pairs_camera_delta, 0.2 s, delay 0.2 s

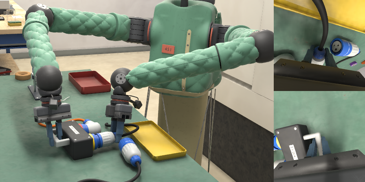R -266 166 1338, 8 99 10, -87 12 -48, 16. L -74 167 1424, -12 99 -9, 48 -2 -88, 33. Camera 651, 4 -95 -32

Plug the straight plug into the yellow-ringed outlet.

R: position x=+15 y=+4 z=+6 rotation rx=+0.9 ry=-1.3 rz=-1.3 grip=-16 | L: position x=-21 y=+1 z=-11 rotation rx=-0.5 ry=+0.0 rz=+1.4 grip=-10
